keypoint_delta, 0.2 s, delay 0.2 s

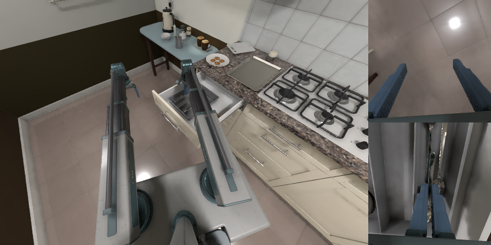R 15 687 719, 0 100 0, -64 0 77, 5. L -399 687 678, 0 100 0, -96 0 -28, 80. Camera 717, 0 84 54, 100 0 0

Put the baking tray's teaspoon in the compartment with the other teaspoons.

R500500501509500488490500511 L500500500
